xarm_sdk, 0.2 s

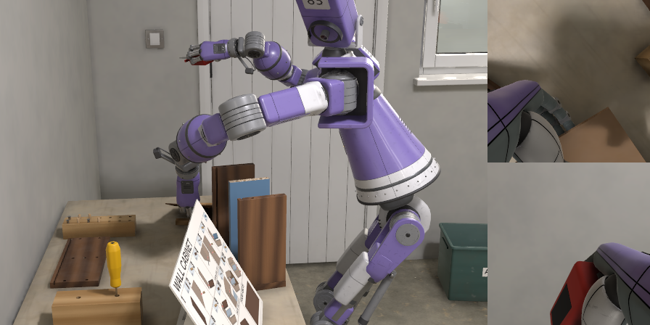R 557 -324 452, 67 -66 -34, 73 66 16, 33, tips -3 22 121, 22 65 124, 5 74 126, -15 67 121. L 488 132 116, 13 -87 -48, 9 -47 88, 40, tips 15 -19 124, 21 -75 126, 4 -74 125, -13 -75 121. Base. Camera 0 1917 791, 17 -94 -29, -98 -17 -1
right.set_servo_cartesian([556.8, -324.0, 452.3, 154.4, 67.6, 108.3])
right.set_gripper_position(291)
right.move_thumb(-3.2, 21.7, 121.0)
right.move_index(21.7, 65.3, 124.2)
right.move_middle(5.2, 73.8, 126.3)
right.move_ring(-14.7, 67.1, 121.5)
left.set_servo_cartesian([488.5, 131.8, 116.3, 118.5, 0.8, 9.2])
left.set_gripper_position(357)
left.move_thumb(14.9, -19.1, 124.2)
left.move_index(21.4, -74.6, 125.7)
left.move_middle(3.7, -74.4, 125.4)
left.move_ring(-12.7, -75.2, 121.2)
base.move(0.0, 0.0, 0.0)

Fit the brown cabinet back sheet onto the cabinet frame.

right.set_servo_cartesian([556.5, -323.8, 452.9, 154.4, 67.6, 108.4])
right.set_gripper_position(158)
right.move_thumb(9.1, 69.6, 100.3)
right.move_index(19.9, 40.8, 113.2)
right.move_middle(5.3, 55.0, 119.3)
right.move_ring(-11.3, 60.0, 119.8)
left.set_servo_cartesian([489.2, 130.7, 119.8, 117.5, 0.5, 10.2])
left.set_gripper_position(354)
left.move_thumb(15.0, -19.2, 124.2)
left.move_index(21.4, -74.4, 125.6)
left.move_middle(3.7, -73.9, 125.1)
left.move_ring(-11.7, -74.2, 121.2)
base.move(0.0, -0.1, 0.0)
